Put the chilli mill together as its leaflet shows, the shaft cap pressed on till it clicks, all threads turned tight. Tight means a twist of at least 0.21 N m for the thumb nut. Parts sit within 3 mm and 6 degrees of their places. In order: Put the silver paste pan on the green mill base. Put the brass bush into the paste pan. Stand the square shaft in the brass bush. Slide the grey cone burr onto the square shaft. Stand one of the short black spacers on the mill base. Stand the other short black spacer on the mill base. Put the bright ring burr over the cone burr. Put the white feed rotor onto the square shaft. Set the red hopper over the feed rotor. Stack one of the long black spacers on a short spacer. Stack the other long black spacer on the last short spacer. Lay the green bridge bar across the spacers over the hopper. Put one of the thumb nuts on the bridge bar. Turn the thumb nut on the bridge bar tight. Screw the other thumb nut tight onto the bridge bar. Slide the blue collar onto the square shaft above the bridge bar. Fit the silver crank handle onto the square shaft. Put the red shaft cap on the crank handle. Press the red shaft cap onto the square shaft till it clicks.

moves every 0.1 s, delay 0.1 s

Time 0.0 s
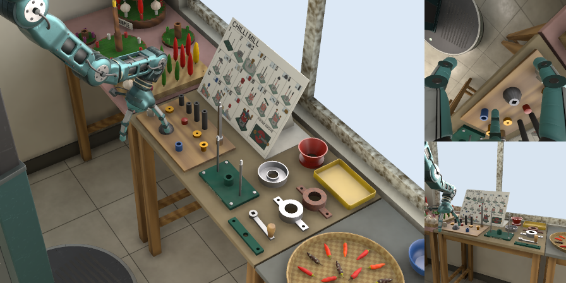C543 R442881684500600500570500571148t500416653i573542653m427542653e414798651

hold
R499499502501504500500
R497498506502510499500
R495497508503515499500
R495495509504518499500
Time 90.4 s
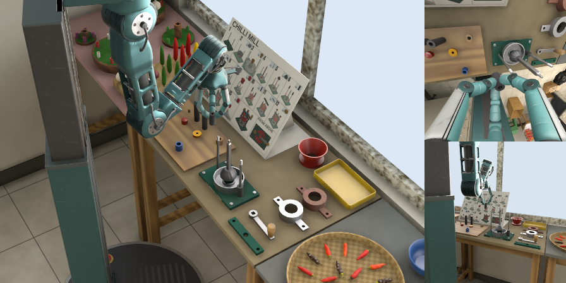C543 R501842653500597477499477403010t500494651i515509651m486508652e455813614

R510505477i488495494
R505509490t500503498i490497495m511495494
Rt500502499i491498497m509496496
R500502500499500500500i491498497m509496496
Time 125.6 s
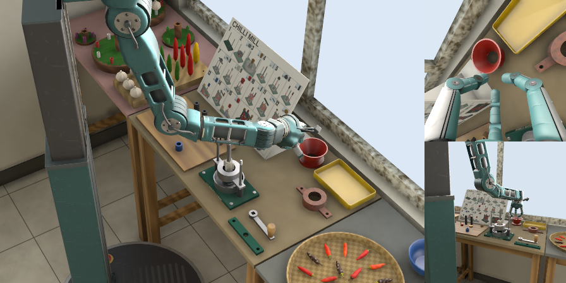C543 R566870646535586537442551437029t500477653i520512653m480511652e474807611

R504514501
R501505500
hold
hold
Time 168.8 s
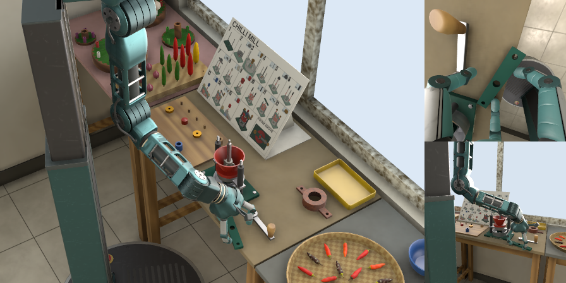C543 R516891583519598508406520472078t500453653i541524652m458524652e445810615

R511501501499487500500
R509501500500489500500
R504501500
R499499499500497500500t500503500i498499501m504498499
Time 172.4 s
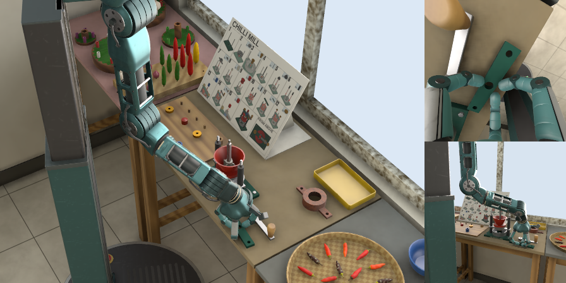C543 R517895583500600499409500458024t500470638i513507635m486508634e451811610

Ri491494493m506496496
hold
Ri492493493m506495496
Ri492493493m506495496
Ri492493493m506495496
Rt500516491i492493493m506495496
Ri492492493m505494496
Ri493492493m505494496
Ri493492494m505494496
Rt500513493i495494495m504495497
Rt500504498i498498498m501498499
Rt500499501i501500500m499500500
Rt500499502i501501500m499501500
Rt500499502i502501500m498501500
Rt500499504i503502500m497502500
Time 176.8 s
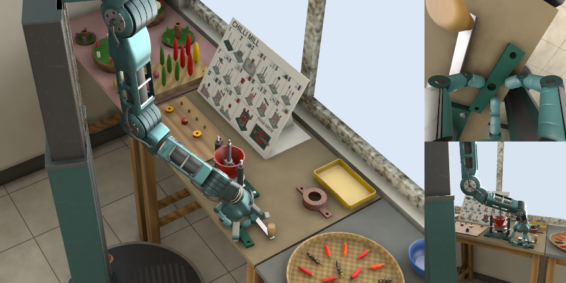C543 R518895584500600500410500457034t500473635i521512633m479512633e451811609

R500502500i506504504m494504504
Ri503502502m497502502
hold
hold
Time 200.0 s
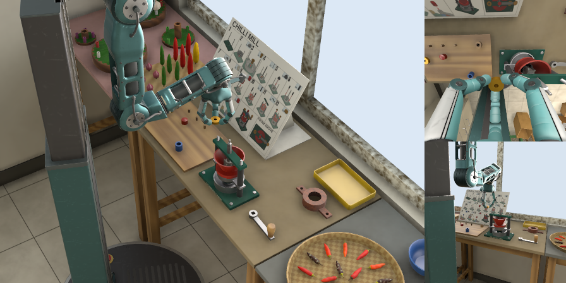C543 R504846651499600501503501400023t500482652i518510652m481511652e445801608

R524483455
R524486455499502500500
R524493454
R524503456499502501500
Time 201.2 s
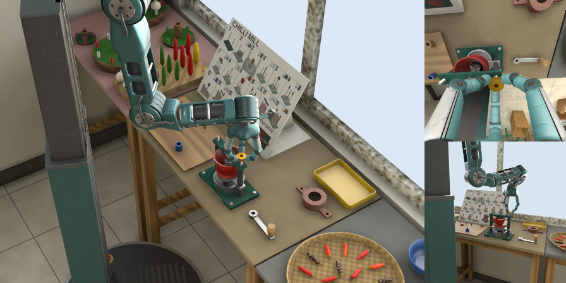C543 R521850616499600500498500400023t500482652i518510652m481511652e457801609

Ri493497497m509494496
R500500500499501499500
R500501499
R500503499i493497497m508494496
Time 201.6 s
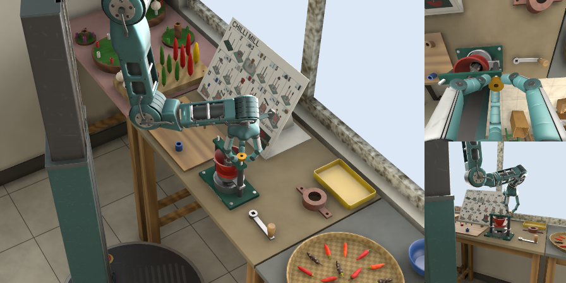C543 R521850616499600499498499400024t500482653i518510652m481511652e457801609

R500504499i493497497m508494496
R500504500i493497497m508494496
R500504500i493497497m508494496
R500504500i493497497m509494496
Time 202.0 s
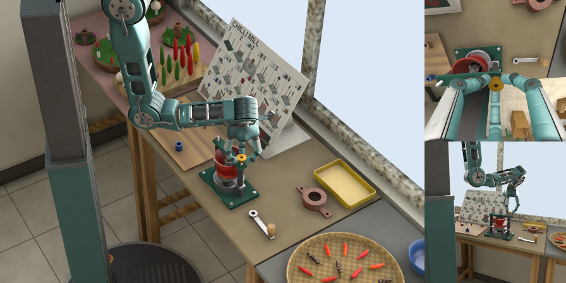C543 R521852616499600499497499400024t500482653i518510652m481511652e456801609

R500504500i493497497m509494496
R500504500i493497497m509494496
R500504500i493497497m508494496
Ri493497497m509494496
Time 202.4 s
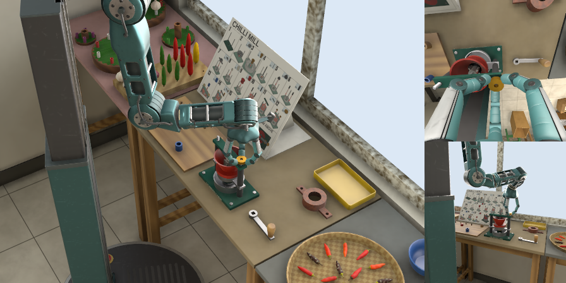C543 R521854616499600499497499400024t500482653i518510652m481511652e456801609

Ri493498497m509494496
Rt500507497i492497497m510493496
R500501500i493498497m509494496
R500501500500503500500i492497497m509494496
R500501500500520500500t500508497i491497496m510493495
R500501500500539499500t500508496i490496495m511492494
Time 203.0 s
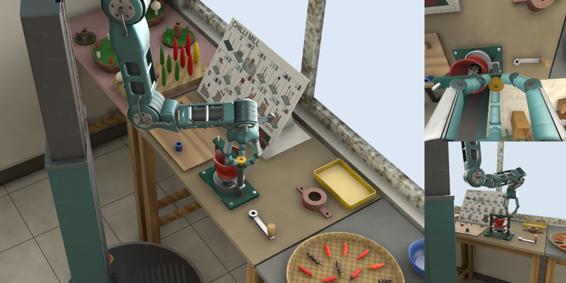C543 R521854616500600499496499400024t500482652i518510652m481511652e456801609

R500501500500549499500t500509496i489496495m512492494
R499501500500552499500t500507497i492497497m509494496
R499500500500552499500t500502499i497499499m503498499
R499500500500548500500t500499500i501500500m499500500
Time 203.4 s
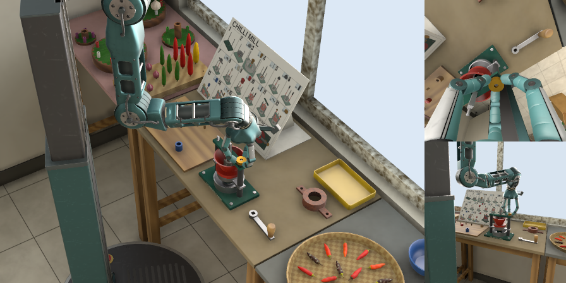C543 R522854616499600499438499422023t500482652i518510652m481511652e446801611

R499500499504526502500t500499500m498501500
R499499498508501503500t500498500i501501500m498501500
R499499498507479502500t500498500i501501500m497502500
R499500499503466499500t500498500i503502500
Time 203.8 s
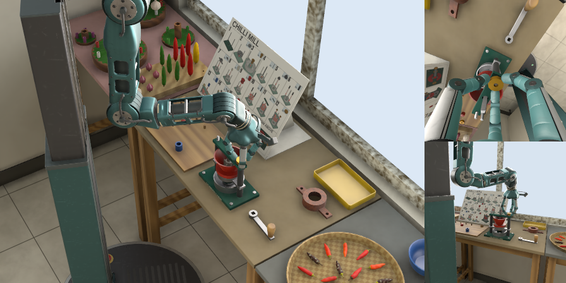C543 R521854616497600505413500451028t500479653i519511652m480512652e442801611

R500500500502460497500t500499499i501501500m499500500
R500500500502459497500
R501499499502459497500t500498500
R501500499501459498500t500503500i498499500m502499500
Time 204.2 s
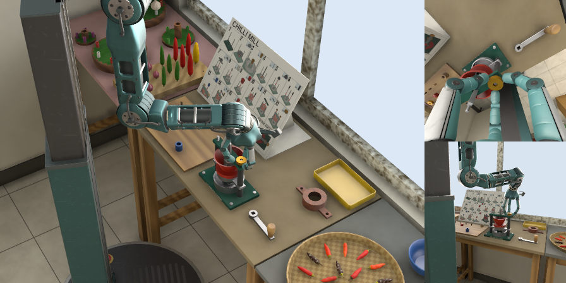C543 R521854616496600507450504413032t500477652i521512652m478513652e450802610

R501500500501459498500t500504500i496498500m504498500
R501500500502465498500
R500500500501496500500t500499500i497498500m504498500
R500500500499530502500t500503498i497498498m504498498
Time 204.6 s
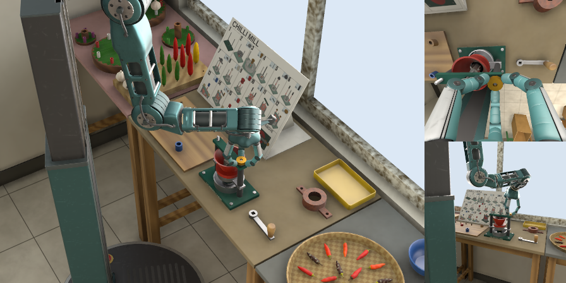C543 R521854615496600507505507400027t500479653i519511652m480511653e460801608

R499499500498548503500t500507497i494496497m508495496
R499499500498551504500t500508497
R499500500498551504500t500508497i493496496
R499500500497551503500t500506498i494496497m506497497
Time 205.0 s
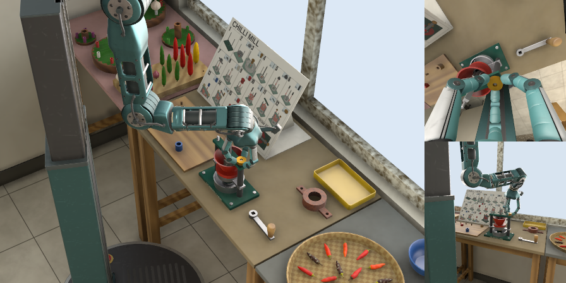C543 R521854615496600507452504412025t500479652i518510652m482510652e451802610

R499499500497551503500t500501499i498499499m502499499
R499499500498544502500t500499500i501500500m499500500
R499499500500510500500t500498500i501501500m499501500
R499500500501473498500t500497500i502501500m498501500
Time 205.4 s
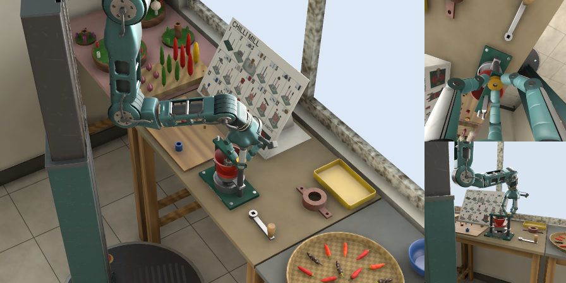C543 R521854615495600507407498464026t500479652i518511652m481511652e442801611

R500500500501454497500
R501500500502449496500
R502500500503449496500
R501500500502449496500t500502500i499499500m502499500
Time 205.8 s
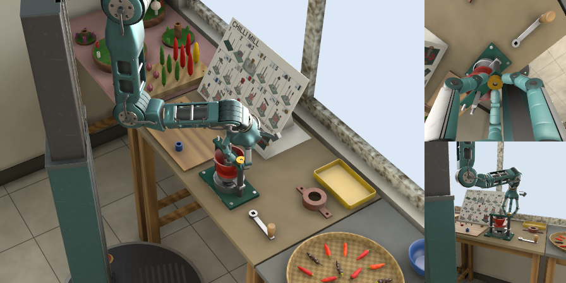C543 R521854615496600506437502422031t500476652i520512652m480512652e448801611

R500500500502449497500t500504500i497498500m504498500
R500500500502456498500
R501500500501490500500t500501500i499500500m501500500
R501500500499528502500t500502499i497498498m504498498
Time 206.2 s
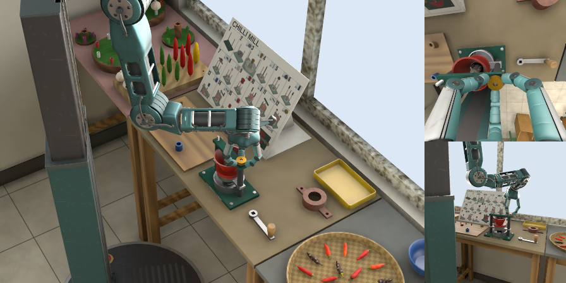C543 R521854615496600507503507400027t500479652i519511652m481511653e459801608

R500500500498547503500t500505498i493496497m509495496
R499499500498551503500t500505498m508495496
R499499500498551503500
R500500500498551503500t500503499i496498498m505497498
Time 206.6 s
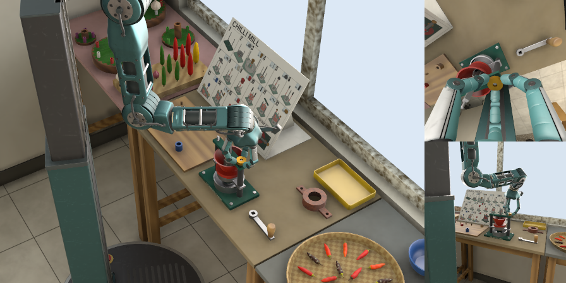C543 R521854615496600507452504412025t500479652i518510652m482510652e451802610

R500500500497551503500t500501499i498499499m501499499
R500499500498544503500t500499500i501500500m499500500
R500499500500510500500t500498500i501501500m499501500
R499500500501473498500t500498500i502501500m499501500
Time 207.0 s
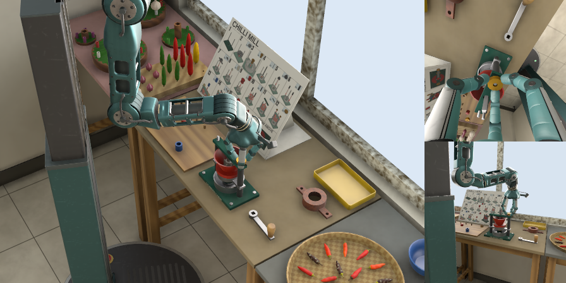C543 R521854615495600507407498464026t500478652i518510652m481511652e442801611

R500501500501453497500
R501500500502449497500
R501500500503449497500m499501500
R501500500503449496500t500502500i499499500m502499500
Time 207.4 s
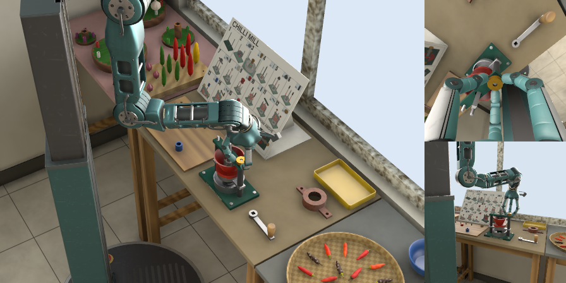C543 R521854615496600506437502422030t500476652i520511652m480511652e448801611

R500500500502449496500t500504501i497498501m504498500
R500499500502452497500
R501500500502470499500t500499500i501500500m501499499
R501500500501488500500t500502498i496497497m504498498
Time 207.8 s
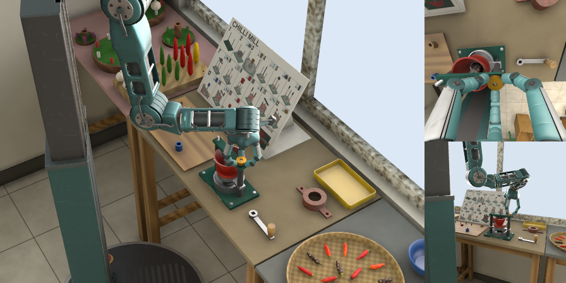C543 R521854615497600506505507400027t500478653i519511653m482511653e459801608

Rt500506496i492495495m508495495
Rt500504498i495497497m506497497
R500500500500504500500t500504499i494497498m507496497
R500499500499521502500t500504499
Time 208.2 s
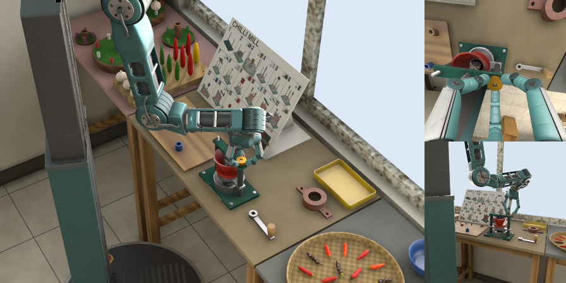C543 R521854615496600507516508402025t500479651i518510651m482510652e462801608

R499499500498539503500
R499500500498549503500
R499500500498551503500
R499500501498552503500t500505498i493496497m508495496
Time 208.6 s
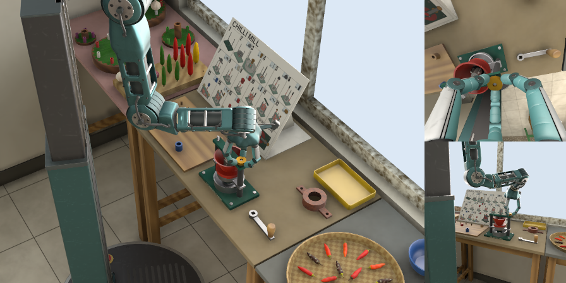C543 R521854615496600507469505405025t500479652i518510652m482510652e454801609

R500500501497551503500t500504498i494497497m507496497
R499500501497551503500t500501499i498499499m502499499
R500499501498544502500t500499500i501500500m499500500
R500499501500510500500t500498500i501501500m499501500
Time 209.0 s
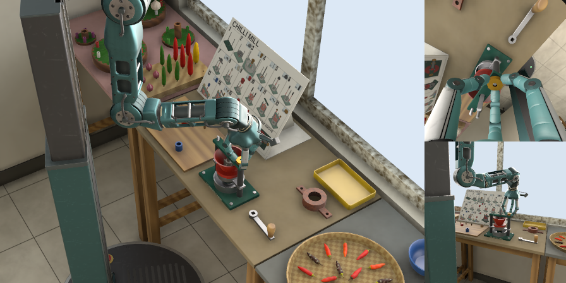C543 R521854615495600506413499451025t500479651i518511652m482510652e443801611

R500500500501473498500t500498501i501501500m498501500
R500501500501453497500
R501501500502449497500t500499500
R501500500502449497500
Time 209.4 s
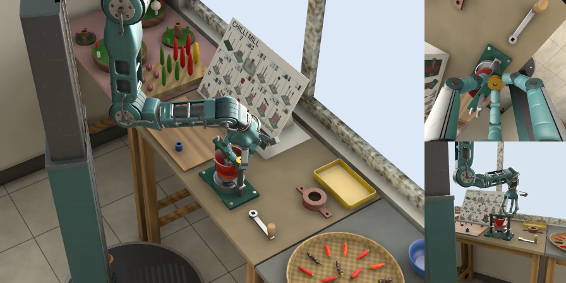C543 R521854616496600506424501435029t500477652i520512652m480511652e445801611

R501499499502449496500t500503500i498499500m502499500
R500500499502449497500t500504500i501500500m504498500
R500500500502456498500
R500500500501490500500t500501499i498499499m502499499
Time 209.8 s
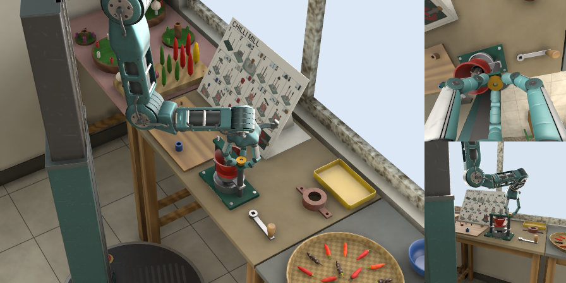C543 R521854615496600506497506400027t500478652i520511652m482511653e459801608

R501500500499527502500t500503498i493496497m506497496
R500500500498547503500t500506497i489494496m510494495
R500500500498551503500t500507497
R499499500498551503500i493496497m508495496
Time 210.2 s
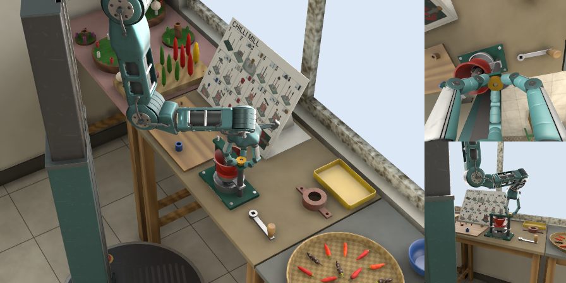C543 R521854616496600506469505405025t500479652i518510651m482510652e454801609

R499499500498552503500t500505498i494497497m506496497
R499500500498551503500t500502499i498499499m502499499
R499499500498544503500t500499500i501500500m499500500
R499499500499510500500t500498500i501501500m499501500
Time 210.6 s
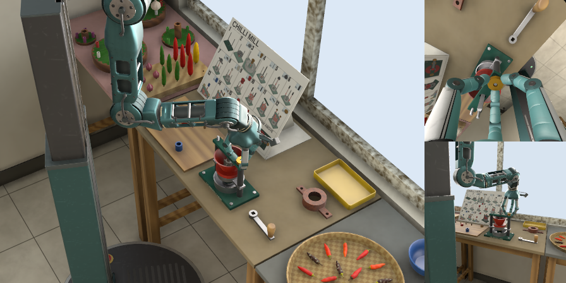C543 R521854616496600507409499458025t500479651i518511652m482510652e442801611

R499500500500473498500
R500501500501453497500
R501500500502449497500
R501500500503449496500
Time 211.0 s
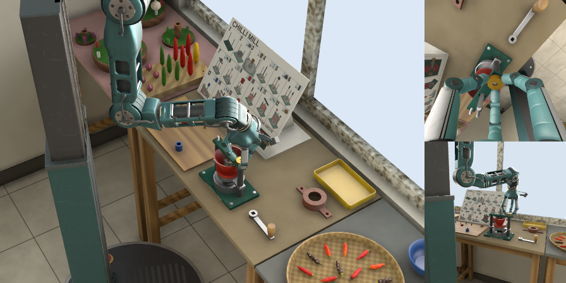C543 R521854616496600506424501435028t500477652i519511652m481511652e445801611

R501500500503449496500t500501501i501501501m502499501
R501500500502449497500t500503501
R501500500502456498500m503499500
R501500500501490500500t500500499i498499499m503498498
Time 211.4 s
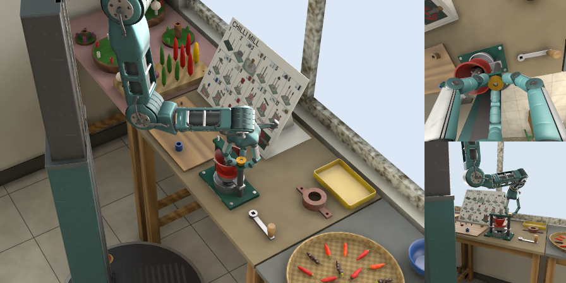C543 R521854616496600507488506401028t500478652i521512652m481511653e457801609

R501500500499527502500t500503498i493496497m507496496
R500500500497547503500t500505497i490494496m511494495
R499499500497551503500t500505498i493496497m509495495
R500499500498552503500t500505498m510494495
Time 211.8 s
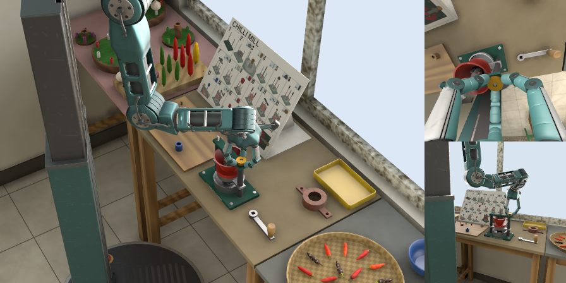C543 R521854615495600506460504408025t500479651i518510651m482510653e451802610

R500499501498551503500i495497498m507496497
R500499500498551503500t500501499i498499499m502499499
R500499500498544502500t500499500i501500500m499500500
R500499500499510500500t500498500i501501500m499501500
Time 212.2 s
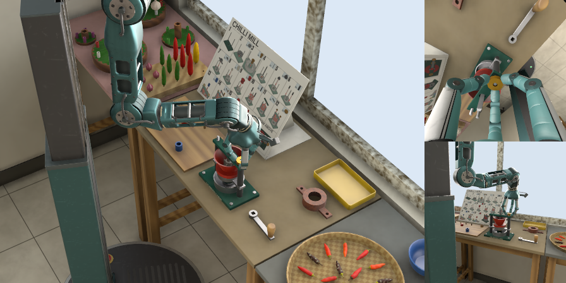C543 R521854615495600507413499451025t500479651i518510651m482510653e443801611

R500500500501473498500i501501500m499501500
R500500500502453497500t500499500
R501501500502449496500
R501500500502449496500
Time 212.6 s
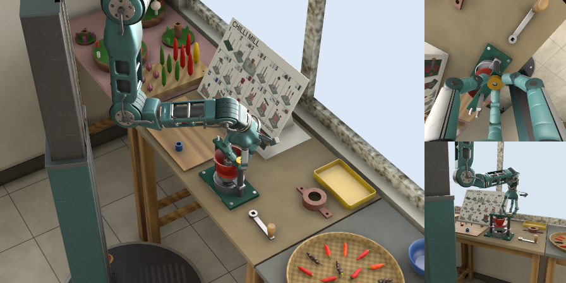C543 R521854615496600506424501435029t500477652i520511652m480511653e445801611

R500500500502449497500t500501501i499499501m503498500
R500500500502449497500t500503501i497498501
R501500500502453497500
R501500500502470499500t500501500i498499499m503498499
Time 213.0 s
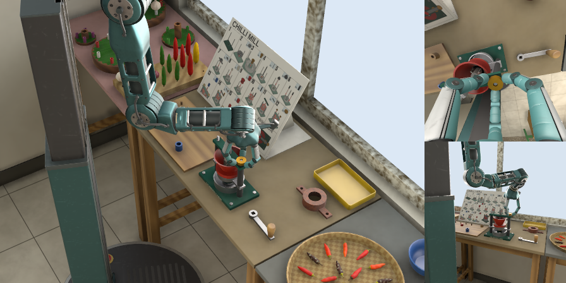C543 R521854615496600506488506401028t500478652i520511653m482511653e456801609

R500500500501488500500t500503498i495497497m507496496
Rt500505497i494496496m509495495
hold
R500499500500504501500
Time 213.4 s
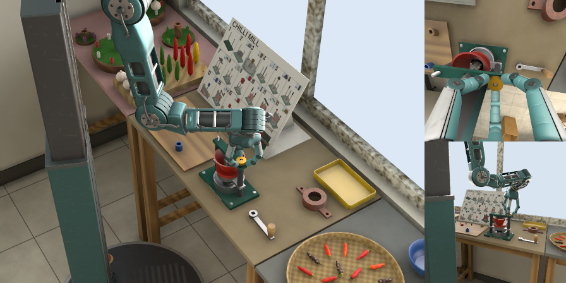C543 R521854616496600507516507401025t500479652i518510652m483510652e461801608

R500499500499521502500
R500500500498539503500
R500499500498549503500
R500499500498551503500
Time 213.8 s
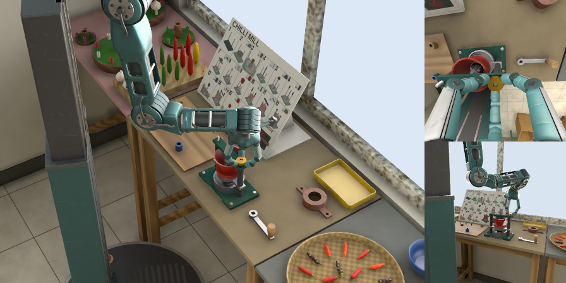C543 R521854616495600507487506401025t500479652i518510652m482510652e457801609

R500499500497551503500
R500499500497551503500i495497498m507496497
R499499499498551503500t500501499i498499499m502498499
R500499500498544502500t500499500i501500500m499500500
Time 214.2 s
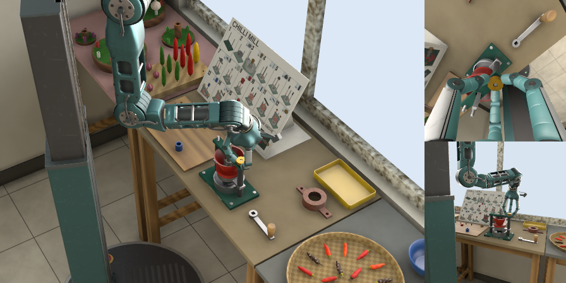C543 R521854616495600506423500436025t500479652i518510652m482510652e445801611

R500499500499509500500t500498500i501501500m499501500
R499500500501473498500t500498500i502501500m499501500
R500500500502454497500
R501500500502449497500
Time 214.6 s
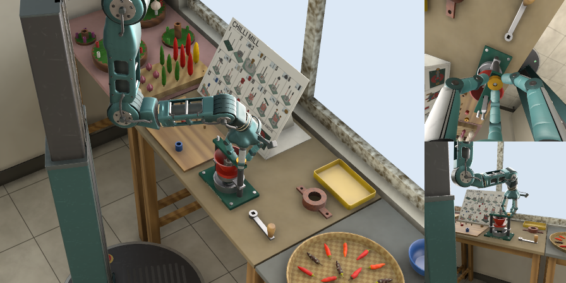C543 R521854615496600506413499450028t500477652i519511652m481511653e443801611

R501500500503448497500m498501500
R500500500503449497500t500501501i499499501m503498500
R500500500502449497500t500503501i497498501
R501500500502456497500
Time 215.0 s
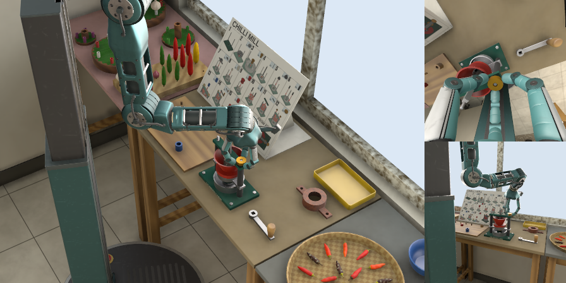C543 R521854615496600507470505405030t500477652i520512652m480512653e454801609

R501500500501490499500t500500499i499499499m502499499
R500500500499528502500t500503498i495497497m507496496
R500500500498547504500t500506497i492495495m511494494
R500499501498551504500i491495496m512493495
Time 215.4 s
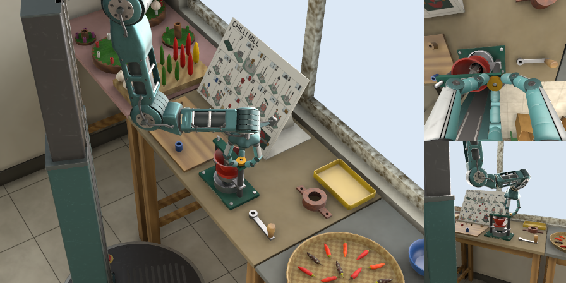C543 R521854615496600507487506401026t500478652i518510652m481511653e457801609

R500499501498551503500t500507497i491495496m512493494
R500499501498551502500t500505498i493496497m509495496
R500499500497551503500t500502500i498499499m503498499
R501499501498544502500t500499500i501500500m499500500
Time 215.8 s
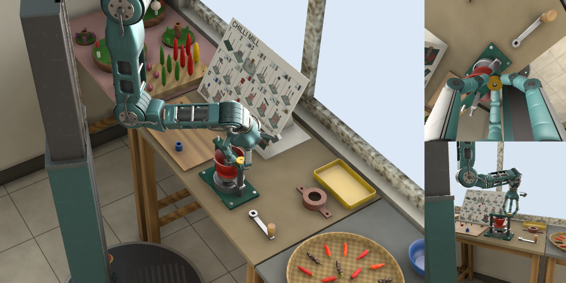C543 R521854615495600507424501436024t500479651i517510651m482510653e445801611

R501499501499510500500t500498500i501501500m498501500
R500500500501473498500i501501500
R500500499502453497500
R501500500502449496500
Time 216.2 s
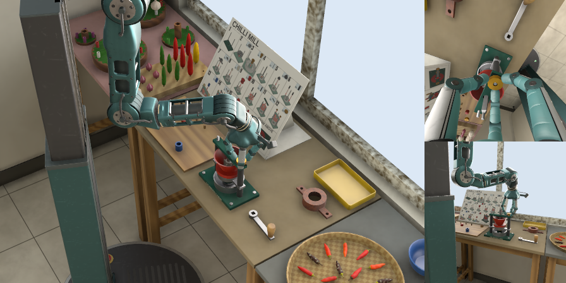C543 R521854615495600507413499450028t500477652i519511652m481511653e443801611

R501500500502449496500
R500500500502449497500t500501501i499499501m503498500
R500500500502449497500t500503501i497498501
R501500500502456498500
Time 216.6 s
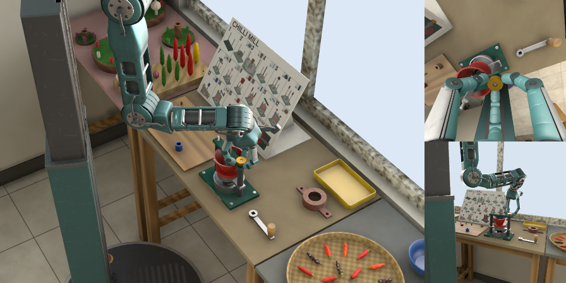C543 R521854615496600506470505405029t500477652i519511652m480511653e453801610

R501500500501490500500t500501499i497499498m503498498
R500500500499528502500t500504498i494497497m508496496
R499500500498548503500t500505497i493496496m510494495
R499499501498551503500t500505498
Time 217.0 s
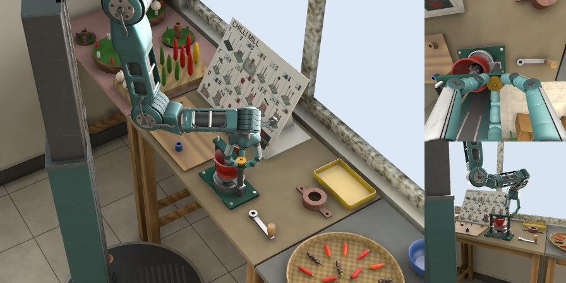C543 R521854615496600506487506401026t500479652i518510652m481511653e457801609

R499499501498551503500t500506498i492496497m511494495
R499499501498551503500t500504498i494497497m508495496
R500499501498552503500t500501499i498499499m503498499
R500499501498545502500t500499500i501500500m499500500
